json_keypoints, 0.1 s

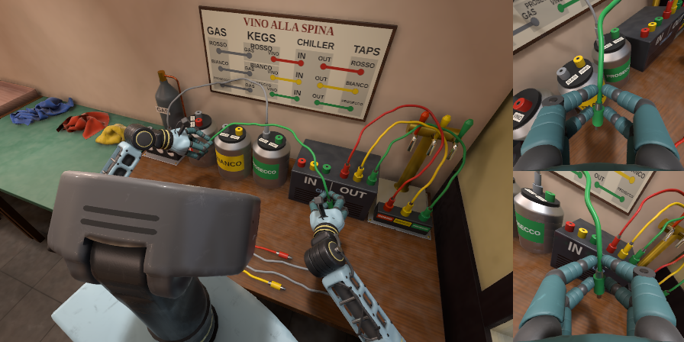R 534 -36 211, 93 27 -25, 35 -84 42, 3, tips 18 -9 130, 19 11 130, -19 14 131, -19 -12 131. L 512 400 248, 79 -33 -52, -51 -83 -24, 3, tips 19 11 128, 19 -8 128, -19 -13 129, -19 13 130. Base. Camera 17 -119 806, 60 38 -70, 53 -85 -1
{"right": {"points": [422.4, -68.4, 240.5, 529.9, -26.2, 206.0, 538.2, -45.8, 215.8], "thumb": [18.2, -8.8, 129.7], "index": [18.6, 10.8, 129.9], "middle": [-18.6, 13.9, 130.9], "ring": [-18.6, -12.1, 130.8]}, "left": {"points": [417.8, 439.9, 310.7, 506.6, 390.9, 245.6, 518.2, 409.7, 251.2], "thumb": [18.7, 11.1, 128.5], "index": [18.6, -7.9, 127.7], "middle": [-18.6, -13.2, 129.2], "ring": [-18.6, 13.0, 129.6]}, "base": [0.0, 0.0, 0.000]}

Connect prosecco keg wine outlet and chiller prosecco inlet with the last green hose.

{"right": {"points": [444.8, -70.4, 269.5, 554.1, -27.8, 241.9, 560.4, -46.4, 245.8], "thumb": [18.2, 11.6, 118.2], "index": [18.6, -21.1, 108.9], "middle": [-18.6, -21.8, 107.9], "ring": [-18.6, 23.1, 107.9]}, "left": {"points": [446.0, 371.4, 327.5, 551.2, 331.0, 285.1, 557.6, 349.8, 287.9], "thumb": [18.7, -8.0, 118.4], "index": [18.6, 18.2, 111.5], "middle": [-18.6, 17.8, 110.8], "ring": [-18.6, -19.8, 109.5]}, "base": [0.0, 0.2, 0.000]}
